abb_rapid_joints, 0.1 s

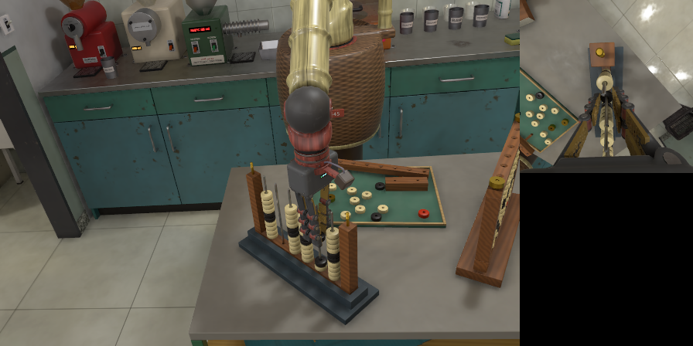R joints 6 60 13 50 0 57 129, 819 -79 153, -1 1 -100, 70 -71 -2, 24. Torso joints 417. Base. Camera 1549 -79 781, -83 -12 -54, -6 99 -12
MoveAbsJ [5.9,59.5,13.3,50.3,0.5,57.3,129.1], vmax, fine, tool0;
g_MoveTo 24.4;
Set_torso [417.2];
Set_base [0.0,0.0,0.0];

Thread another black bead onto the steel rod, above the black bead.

MoveAbsJ [5.9,61.3,14.1,49.8,0.3,54.9,129.5], vmax, fine, tool0;
g_MoveTo 18.8;
Set_base [0.1,0.0,0.0];
